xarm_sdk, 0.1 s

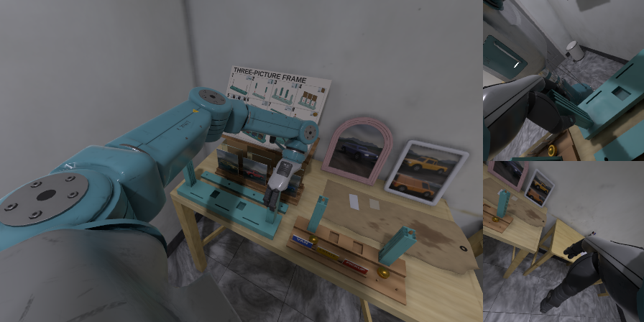R 396 -334 283, 0 0 -100, 100 0 0, 96, tips 15 -12 123, 21 106 124, 4 106 125. L 447 304 127, -3 0 -100, 94 35 -3, 28, tips 16 -28 123, 26 -71 125, 5 -71 124. Base. Head 51 39. Camera 119 66 605, 49 60 -63, 77 -64 0
right.set_servo_cartesian([395.6, -334.3, 282.8, -180.0, 0.0, 90.0])
right.set_gripper_position(850)
right.move_thumb(15.1, -12.0, 123.1)
right.move_index(21.2, 105.6, 124.2)
right.move_middle(4.1, 106.3, 125.3)
left.set_servo_cartesian([447.1, 304.0, 126.6, -178.2, -0.4, 110.4])
left.set_gripper_position(250)
left.move_thumb(16.3, -28.0, 122.8)
left.move_index(26.1, -71.1, 124.8)
left.move_middle(5.2, -71.4, 123.7)
base.move(0.0, 0.0, 0.0)
head.move(50.6, 39.4)

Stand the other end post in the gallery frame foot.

right.set_servo_cartesian([395.5, -333.8, 282.8, -180.0, 0.0, 90.0])
right.move_thumb(15.0, -12.0, 123.1)
right.move_index(21.2, 105.6, 124.3)
right.move_middle(4.0, 106.3, 125.3)
left.set_servo_cartesian([444.9, 302.9, 125.1, -178.3, -0.4, 112.5])
left.set_gripper_position(118)
left.move_thumb(17.8, -51.0, 114.6)
left.move_index(23.7, -59.9, 122.2)
left.move_middle(4.9, -60.6, 120.4)
base.move(-0.1, 0.1, 0.0)
